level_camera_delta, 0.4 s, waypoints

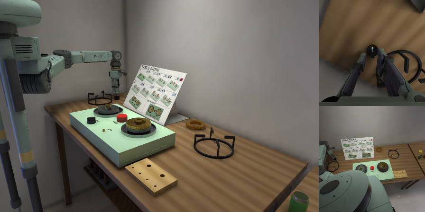R -298 379 1494, 0 100 0, -25 0 -97, 27. Base. Camera 445, 1 31 95, 100 -3 0

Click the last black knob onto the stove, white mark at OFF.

R501533498500498500500
